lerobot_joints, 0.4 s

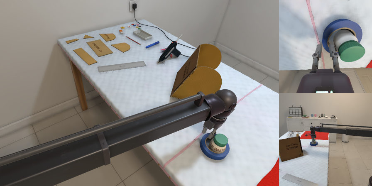R joints 12 284 305 0 -90 -11, 1098 -215 50, 0 -1 -100, 0 -100 1, 19. Torso joints 495. Camera 578 -375 671, 47 56 -68, 80 -60 6
{"j1.pos": 11.5, "j2.pos": 283.9, "j3.pos": 305.0, "j4.pos": -0.4, "j5.pos": -89.8, "j6.pos": -11.3, "grip.pos": 28, "t1.pos": 494.9}

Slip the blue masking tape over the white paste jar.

{"j1.pos": 11.5, "j2.pos": 283.7, "j3.pos": 304.9, "j4.pos": -0.5, "j5.pos": -89.8, "j6.pos": -11.3, "grip.pos": 28, "t1.pos": 543.6}
